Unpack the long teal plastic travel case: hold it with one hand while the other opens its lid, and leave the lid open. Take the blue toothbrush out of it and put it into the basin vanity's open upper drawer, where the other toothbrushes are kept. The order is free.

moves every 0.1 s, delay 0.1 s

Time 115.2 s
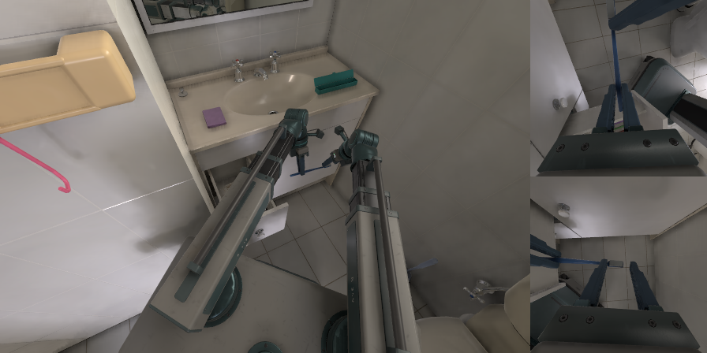C555 R567670386488590541596500529042e569613336 L537673379519596482529477407010e515613367

R531493477506507502500 L481502505504513499500
R529495481505506501500 L470502508506520499500
R525496483504505500500 L461503510508526499500
R519497487503504500500 L458503508509529500500
R513499491502503500500 L457503505508529500500
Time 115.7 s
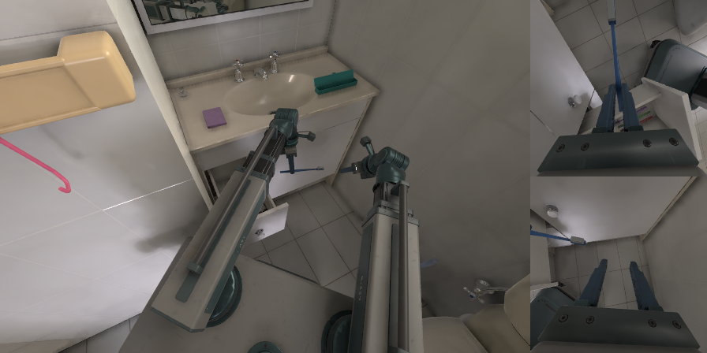C555 R582666375490585552598500518042e579613319 L525674382516598486502486401010e506613367

R507500496501502500500 L459503501507529501500
L460503498507530501500
R500501500 L462502494506530502500
L464502489505530502500
L467502485505530503500
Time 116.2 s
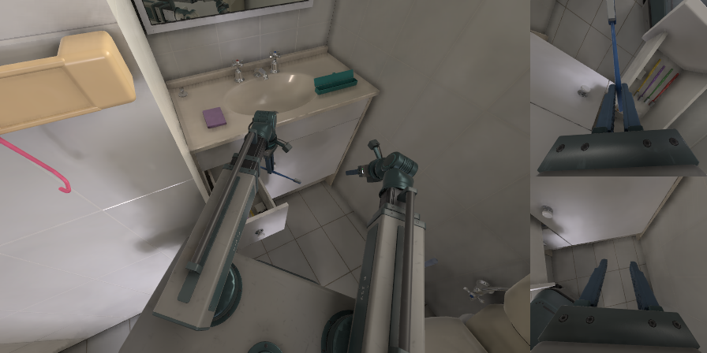C555 R586665373492584554599500515042e581613316 L504675382509599493450498413010e492613362

L469502483504529503500
L473501484503526503500
L478501486502522503500
L483501489501517502500
L488501493501512501500
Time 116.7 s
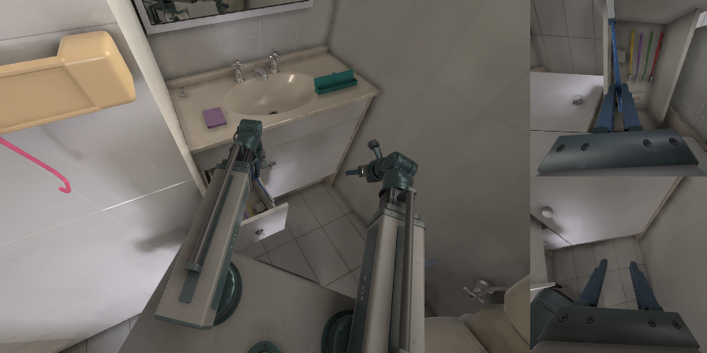C555 R586665373492584554599500515042e581613316 L488676374501600497415500448010e483613351

L494501496500506501500
L498501499500502501500
L500501500
hold
hold
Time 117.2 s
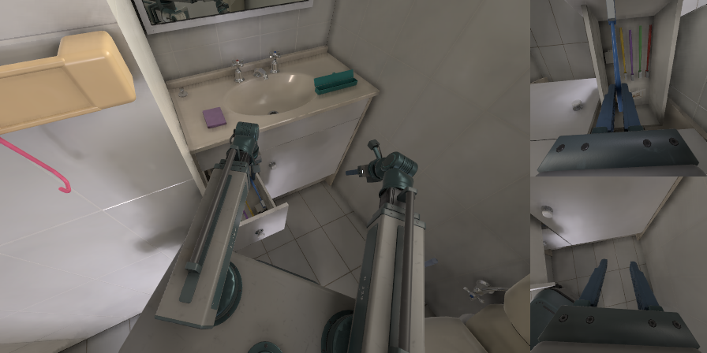C555 R586665373492584554599500515042e581613316 L485676372499600498409498458010e481613348

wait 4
L494501498499499501500
L488501495497498503500
L483500492496498505500
L481499492496498506500
L484499493497498505500
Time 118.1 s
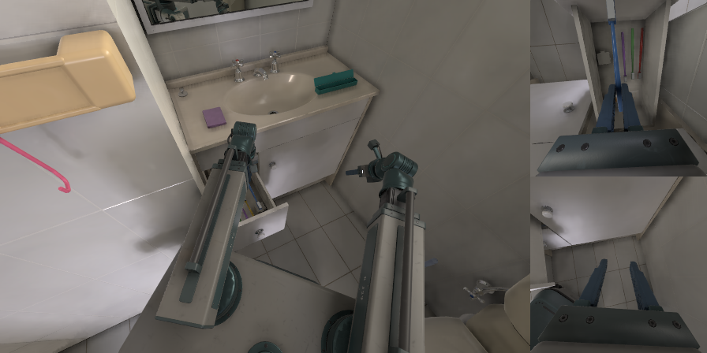C555 R586665373492584554599500515042e581613316 L480675369494600494411492456010e480613348

L489499495497498504500
L494499497
L497500499
hold
hold
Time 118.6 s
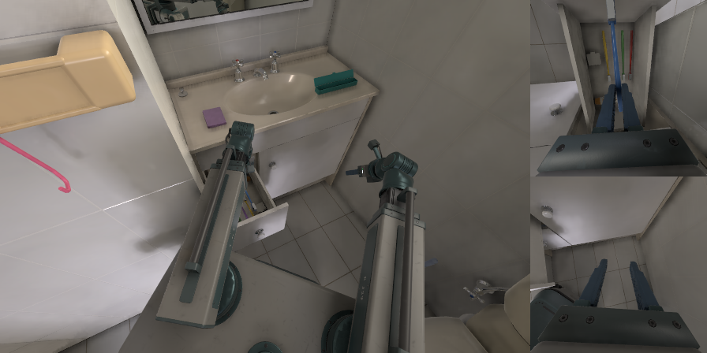C555 R586665373492584554599500515042e581613316 L475675368489599490412486454010e479613348

R500501500
R500503500 L500503500
R500508500e500508501 L500508500e500508500
R500515500e500514501 L500515500e500514500
R500521500e500519501 L500520500e500519500
R500525500e500522502 L500525500e500522500
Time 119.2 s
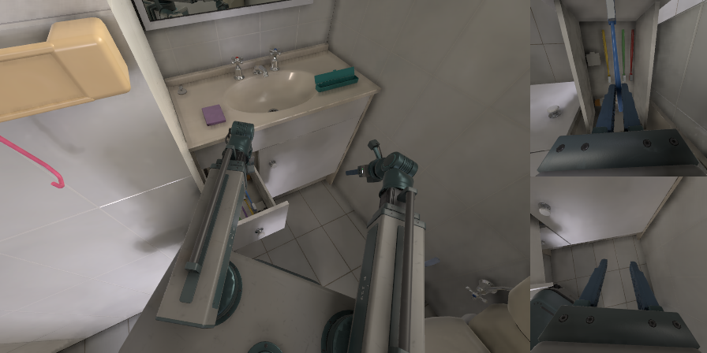C555 R586665373492584554599500515042e581612316 L475675368490599491412486454010e479612348

R500529500e500522504 L500529500e499522499
R500530500e500522505 L500530500e499522499
R500528500e500522502 L500529500e500522500
R499527500e500522501 L500530500e500522500
R500527500e500522501 L500529500e500522500
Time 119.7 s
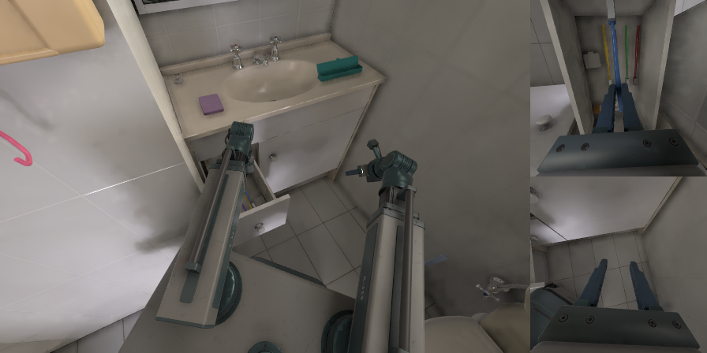C555 R586666373492585553599500515042e581612317 L476675368490599491412487454010e478612348

R500527500e500522501 L500529500e500522500
R500528500e500522501 L500530500e500522500
R500527500e500522501 L500529500e500522500
R500528501e500522502 L499530500e500522500
R500526500e500522501 L499529500e500522500
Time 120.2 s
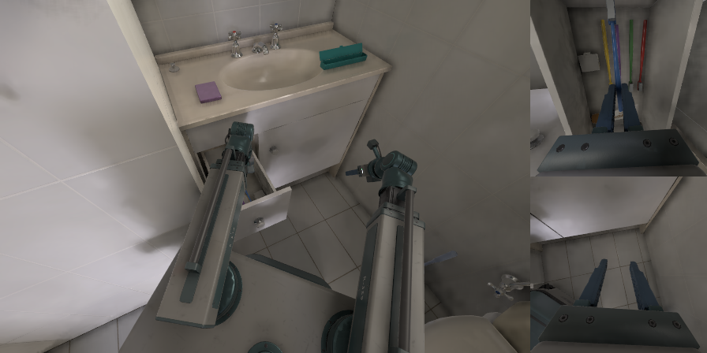C555 R586666373492585553599500515042e581612317 L476675368490599491412487454010e478612348

R499527500e500522501 L500530500e500522500
R500527500e500522500 L500529500e500522500
R500527500e500522501 L500529500e500522500
R500527500e500522501 L500529500e500522500
R500524500e500522499 L500526500e501522501
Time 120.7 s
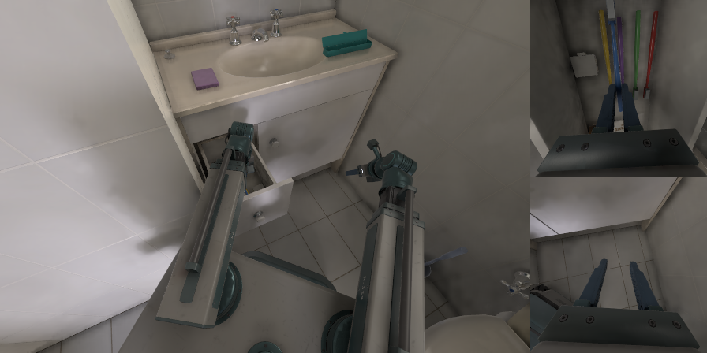C555 R586666373492585553599500515042e581612317 L475675368490599491412487454010e478612348

R500519500e500521497 L500521500e501521502
R500513500e500514498 L500514500e501514501
hold
hold
hold
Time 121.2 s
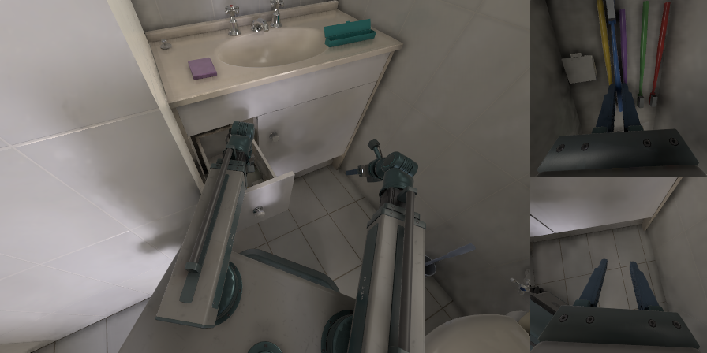C555 R586665373492584554599500515042e581613316 L476675368490599490412486454010e479613348

hold
L500501500500500500514
hold
hold
hold
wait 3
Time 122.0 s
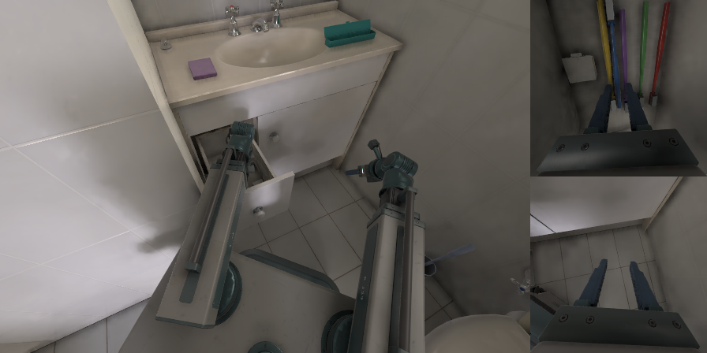C555 R586665373492584554599500515042e581613316 L476675368489599491412486454024e479613348

hold
R500500500 L500500500
R500496500e500495500 L500496500e500495500
R500490500e500489500 L499490500e500489500
R499484500e500483500 L499484500e500483500
R499479500e500480499 L500479500e500480501
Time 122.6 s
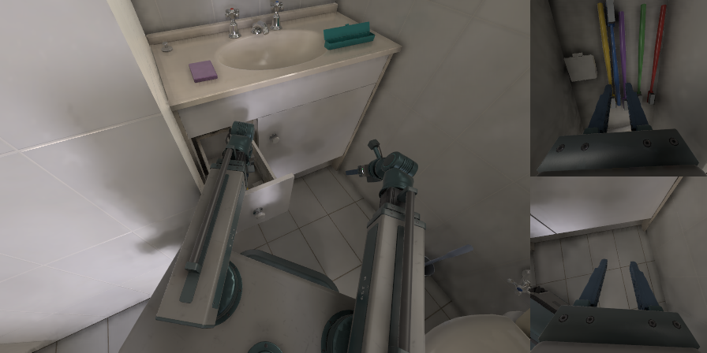C555 R586665373492584554599500515042e581614316 L475675368489599491412486454024e479614348

R500475500e500478498 L500475500e501478501
R500472500e500478496 L500472500e501478502
R500473500e500478497 L500472500e501478502
R500474500e500478498 L500472500e501478501
R500475500e500478500 L500473500e500478501
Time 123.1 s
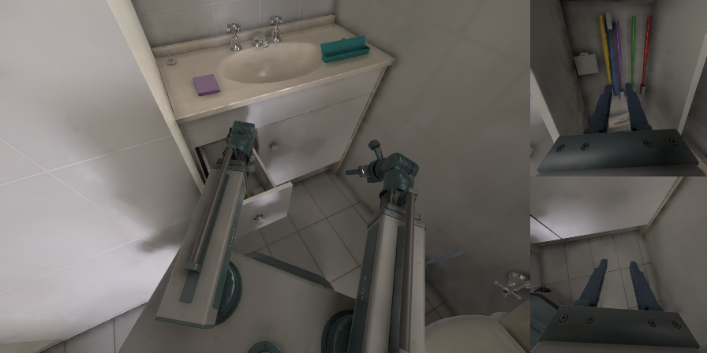C555 R586665373491583556599500515042e581614315 L476675367489599490412485454024e479614349

R500474500e500478499 L500471501e500478501
R500474500e500478499 L500472501e500478501
R500475500e500478500 L500472500e500478500
R500474500e500478499 L499472500e500478500
R499475500e500478500 L499473500e500478500
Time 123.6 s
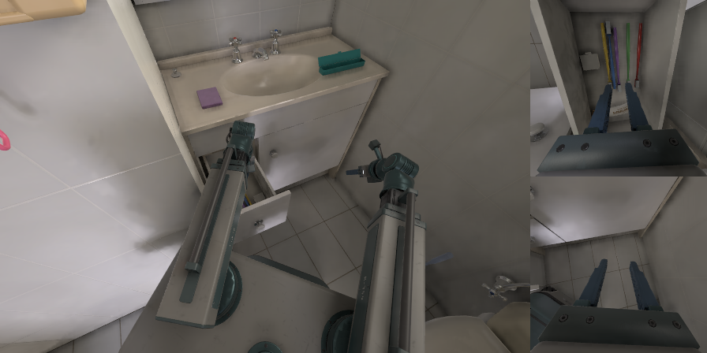C555 R586665373491583556599500515042e581615315 L476675368489599490412485454024e479615349

R499475500e500478500 L500472500e500478500
R500475500e500478500 L500473500e500478500
R500474500e500478500 L500472500e500478500
R500474500e500478500 L500472500e500478500
R500475500e500478500 L500473500e500478500
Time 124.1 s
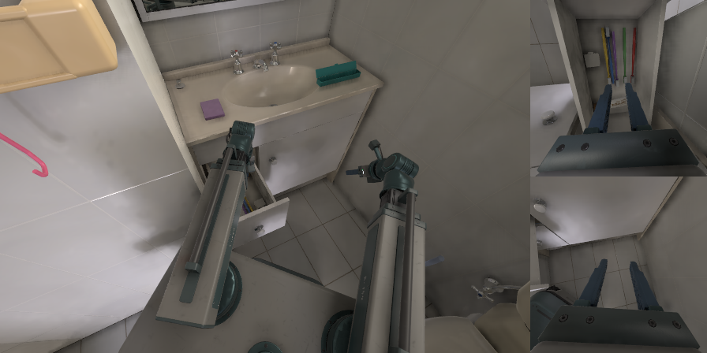C555 R586665373491582556599500515042e581615315 L476675368489599490412485454024e479615349

R500478500e500478502 L500476500e499478499
R500483500e500479504 L500480500e499479498
R499489500e500487503 L500488500e499487499
Re500495501 L499496500
hold
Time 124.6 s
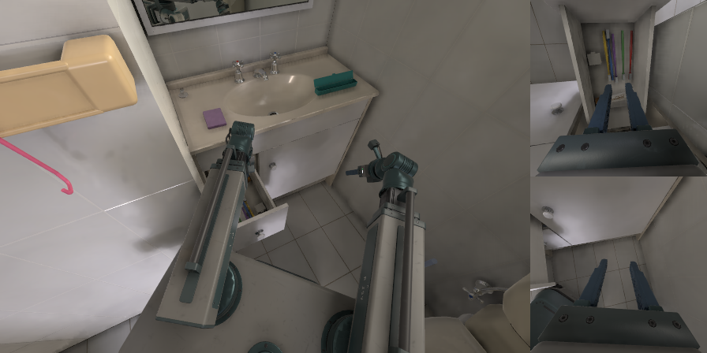C555 R586665373492584554599500515042e581613316 L476675368490599491412486454024e479613349

hold
hold
hold
hold
hold
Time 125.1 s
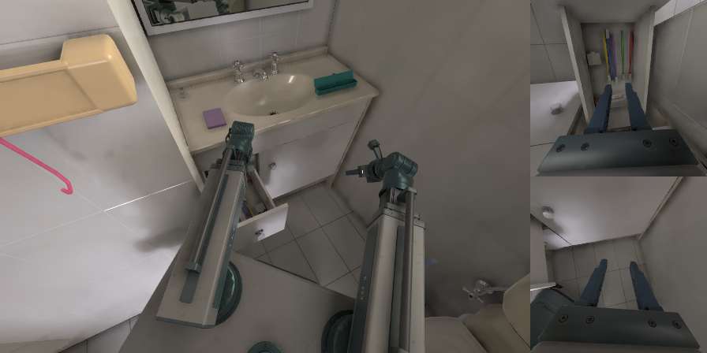C555 R586665373492584554599500515042e581613316 L475675368489599490412486454024e479613349

hold
hold
hold
hold
hold
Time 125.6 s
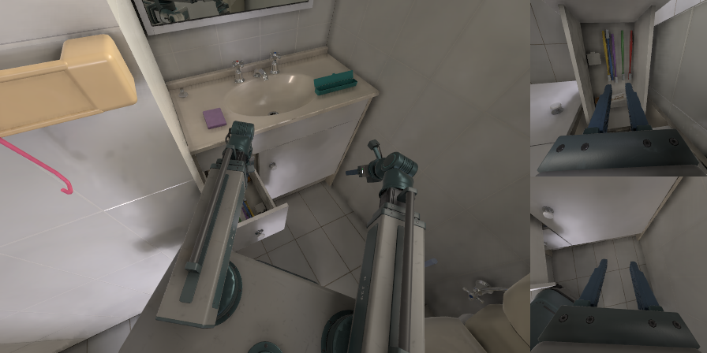C555 R586665373492584554599500515042e581613316 L475675368489599490412486454024e479613349

done
